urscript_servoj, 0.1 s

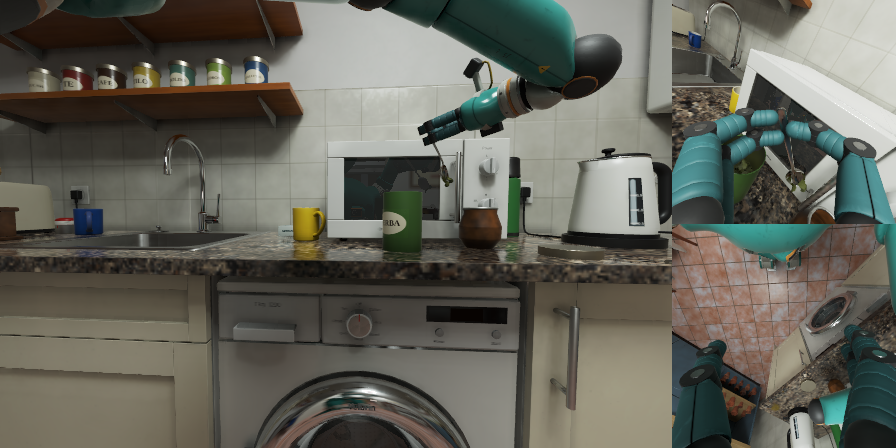R joints 169 41 -78 72 143 -115 -7, 304 16 390, 0 0 -100, 0 100 0, 126, tips 0 -75 146, 12 74 147, -12 74 147. L joints 145 38 -134 66 -111 109 46, 649 343 245, 14 98 -11, 93 -10 35, 4, tips 0 11 129, 12 -14 130, -12 -7 130. Torso joints 397. Camera 157 69 82, 65 76 -5, 76 -65 0
servoj([2.9561, 0.7110, -1.3599, 1.2588, 2.4949, -2.0089, -0.1248]) # right
rq_move(0) # right
set_thumb([0.000, -0.075, 0.146]) # right
set_index([0.012, 0.074, 0.147]) # right
set_middle([-0.012, 0.074, 0.147]) # right
servoj([2.5353, 0.6596, -2.3353, 1.1490, -1.9356, 1.9110, 0.8051]) # left
rq_move(247) # left
set_thumb([0.000, 0.011, 0.129]) # left
set_index([0.012, -0.014, 0.130]) # left
set_middle([-0.012, -0.007, 0.130]) # left
set_torso([0.397])

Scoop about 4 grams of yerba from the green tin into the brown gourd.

servoj([2.5726, 0.7171, -2.3339, 1.0707, -1.8700, 1.9128, 0.5163]) # left
rq_move(254) # left
set_thumb([0.000, 0.008, 0.127]) # left
set_index([0.012, -0.013, 0.130]) # left
set_middle([-0.012, -0.005, 0.129]) # left
